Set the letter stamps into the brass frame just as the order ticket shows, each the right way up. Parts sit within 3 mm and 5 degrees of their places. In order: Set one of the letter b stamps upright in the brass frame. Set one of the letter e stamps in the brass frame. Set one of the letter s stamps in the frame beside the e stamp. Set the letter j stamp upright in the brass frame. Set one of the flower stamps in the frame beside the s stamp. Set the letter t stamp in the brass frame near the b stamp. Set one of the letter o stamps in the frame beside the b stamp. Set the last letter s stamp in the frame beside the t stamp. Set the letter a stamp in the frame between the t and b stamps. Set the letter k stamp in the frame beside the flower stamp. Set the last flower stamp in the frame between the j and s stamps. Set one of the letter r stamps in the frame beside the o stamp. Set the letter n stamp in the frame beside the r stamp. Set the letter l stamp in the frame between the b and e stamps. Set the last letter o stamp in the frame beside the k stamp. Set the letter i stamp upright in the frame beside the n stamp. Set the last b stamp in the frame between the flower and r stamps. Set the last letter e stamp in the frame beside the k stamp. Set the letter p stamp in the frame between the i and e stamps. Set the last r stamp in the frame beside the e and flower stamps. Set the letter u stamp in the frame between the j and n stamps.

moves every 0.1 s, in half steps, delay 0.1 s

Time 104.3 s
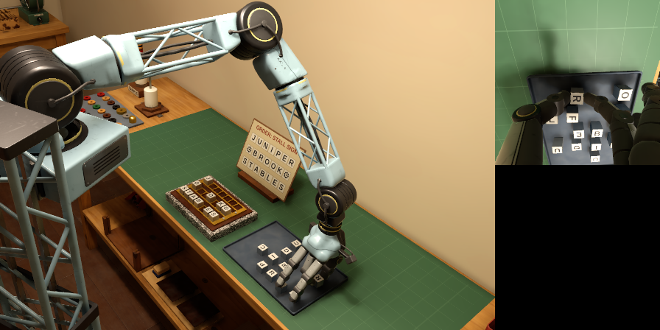C534 R572761500496600497418495443021t500476676i530613666m500520678r470615665e514599541

R479446521500478500500r500497502e478442519
R458444542500456500500e467430529
R439450564500434500500
R425464578499420502500m500496499r500499500
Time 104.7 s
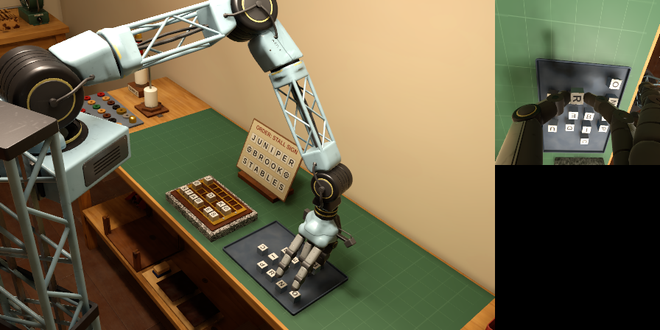C534 R565749507498600497434496425021t500476676i530611667m500520678r470611667e508585546

R417478585499412502500
R413490588499408502500
R412498589499406502500
R409500592501402503500
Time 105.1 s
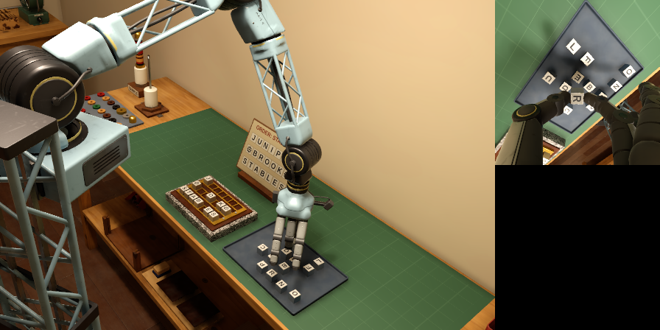C534 R547745525500600495496495400021t500476676i530611667m500520678r470610668e500572551

R408500594501402503500
R409498592502402501500
R406500593502402501500
R408498594501402503500
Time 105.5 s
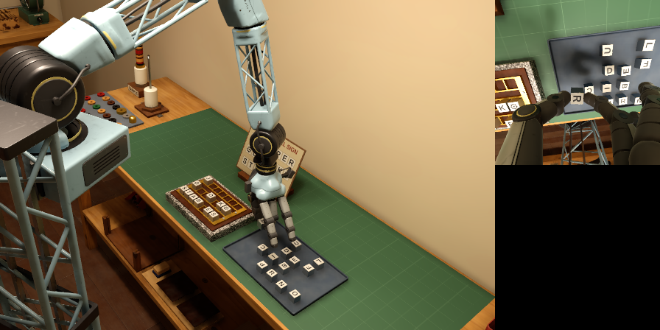C534 R527745546503600497565495424021t500476676i530611667m500520678r470610667e496564551

R408500594501400503500
R409500597502400501500
R409502592502402501500
R410506590502404501500
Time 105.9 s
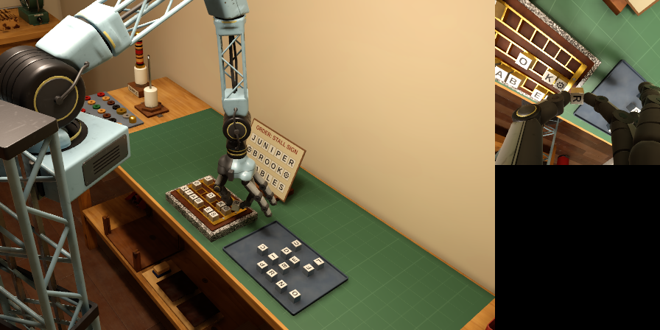C534 R507746566504600499599496490021t500476676i530611667m500520678r470610667e485562560

R413508588500408500500
R425506576500420500500
R442504559502438501500
R467504533502464501500
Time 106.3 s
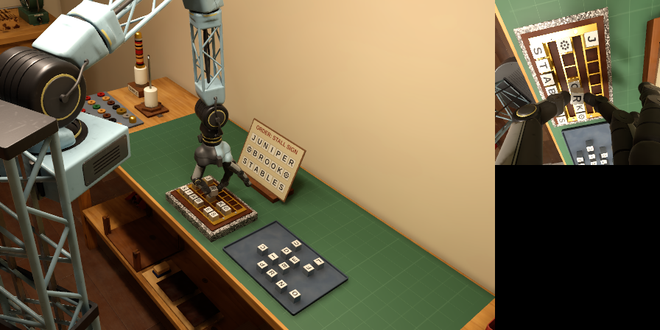C534 R490747584504600502585496553021t500476676i530611667m500520678r470610667e473564570

R486504516502484501500
hold
R500500500500500500500
hold
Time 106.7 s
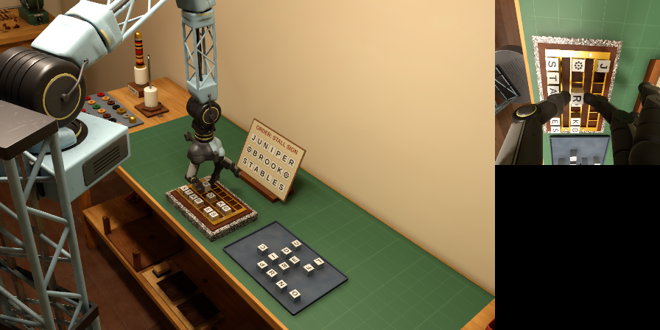C534 R487748588503600503578496563021t500476676i530611667m500520678r470610667e472565571

hold
R500512500500498500500
R500524500
R500526500
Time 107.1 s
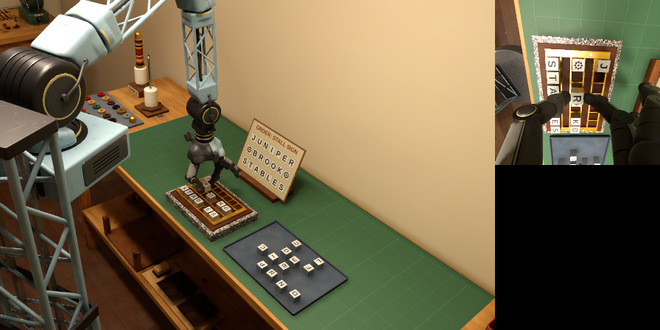C534 R487750588503600503577496564021t500476676i530611667m500520678r470610667e473567572

R500522500
R500520500
R500518500
R500510500501500498500
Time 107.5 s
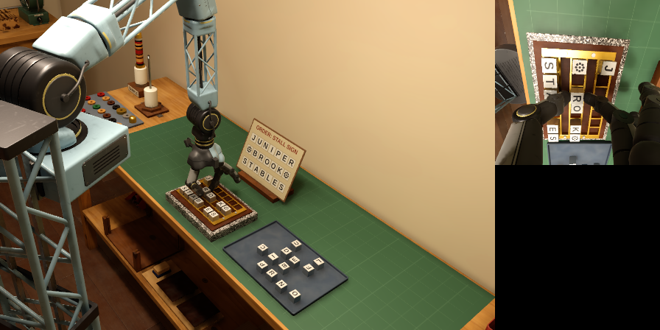C534 R487755588503600503577496564021t500476676i530611667m500520678r470610667e474571573

hold
hold
hold
Rt500501500m500497499
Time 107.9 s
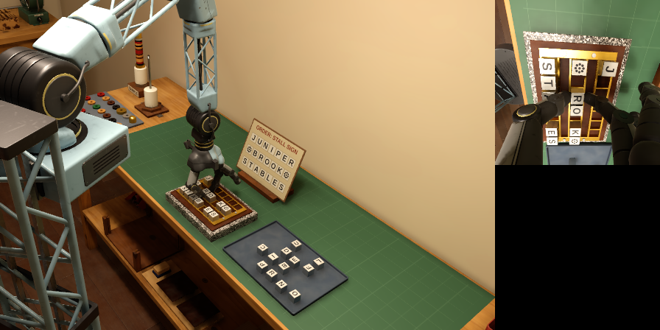C534 R487755588504600503577495564020t500477675i530611667m500521678r470610667e474572573

Rm500499500
Rt500499500m500501500
R500500500
Rt500498500
